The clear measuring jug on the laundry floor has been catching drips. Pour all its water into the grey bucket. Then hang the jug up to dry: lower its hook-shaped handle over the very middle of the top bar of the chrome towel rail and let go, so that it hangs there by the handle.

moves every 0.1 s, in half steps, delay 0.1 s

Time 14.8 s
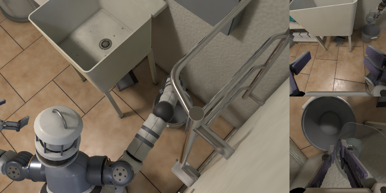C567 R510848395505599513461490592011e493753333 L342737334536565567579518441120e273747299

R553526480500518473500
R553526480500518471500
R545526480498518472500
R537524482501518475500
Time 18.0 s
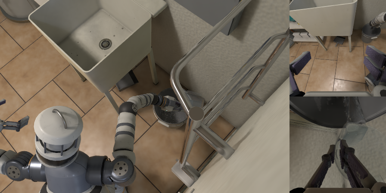C567 R522868376581557492520485597011e450783345 L342737334536565567579518441120e273747299

R494492501497498484500
R494492501497496484500
R496492501497496484500
R497492503497496484500
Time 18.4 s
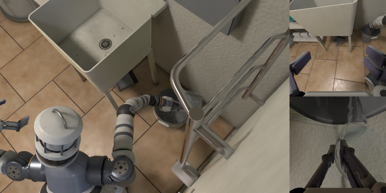C567 R521866376587549491518486597011e448787343 L342737334536565567579518441120e273747299

R497490503497498486500
R494492501497498486500
R494492501497498484500
R494492501497498484500
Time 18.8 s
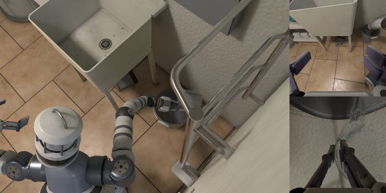C567 R520864376592539492514486598011e446791342 L342737334536565567579518441120e273747299

R495492503497496486500
R496494501497496488500
R498496500
hold
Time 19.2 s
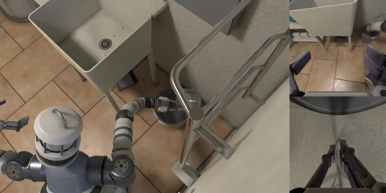C567 R519863377595529493511487599011e445795340 L342737334536565567579517441120e273747299

hold
hold
hold
hold
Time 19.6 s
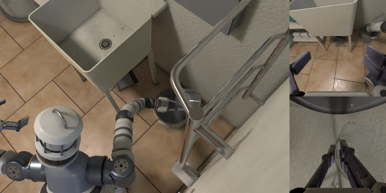C567 R519863377596529493511488599011e445796340 L342737334536565567579518441120e273747299

hold
hold
hold
hold
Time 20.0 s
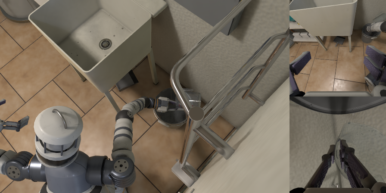C567 R519863377596529493511488599011e445796340 L342737334536565567579518441120e273747299

hold
hold
hold
hold
